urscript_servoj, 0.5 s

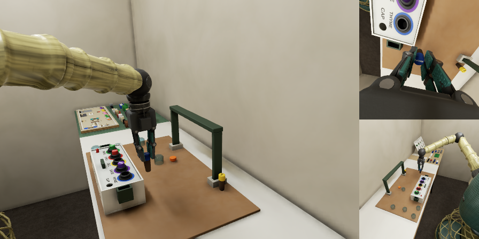R joints 131 60 44 112 -77 -75 -43, 674 -374 201, 2 -2 -100, 100 -7 2, 21. Torso joints 653. Base. Camera 435 -1068 538, 45 84 -30, 87 -48 -5
servoj([2.2905, 1.0396, 0.7687, 1.9584, -1.3360, -1.3073, -0.7529])
rq_move(206)
set_torso([0.653])
set_base([0.000, 0.000, 0.0000])

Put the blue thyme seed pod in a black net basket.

servoj([2.3219, 1.0258, 0.7754, 2.1229, -1.3367, -1.2919, -0.5872])
rq_move(208)
set_torso([0.654])
